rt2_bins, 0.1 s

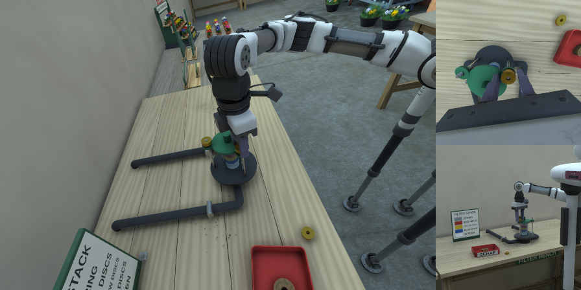R 729 191 179, 0 0 -100, -45 89 0, 37. Base. Camera 673 526 534, 23 -68 -70, -97 -14 -19

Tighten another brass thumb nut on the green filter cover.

0 128 128 128 128 128 138 169 128 128 128
